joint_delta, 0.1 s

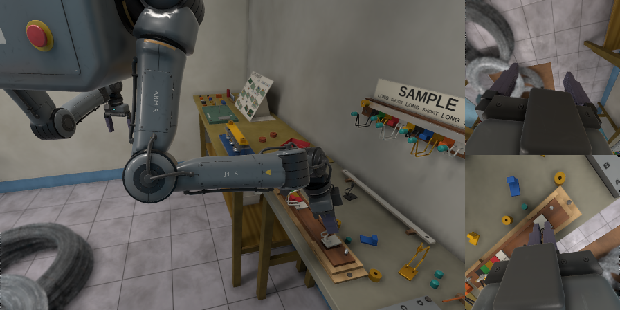R joints -28 -8 73 110 -35 -65 68, 37 -633 915, 0 -42 -91, -99 13 -6, 9. L joints 14 -4 7 89 -24 -104 17, 505 238 956, 0 0 -100, 0 -100 0, 94. Torso joints 593. Base. Camera -493 -440 1387, 88 13 -46, 15 -99 0

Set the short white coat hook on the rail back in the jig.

R497497498496506513498491 B500500500
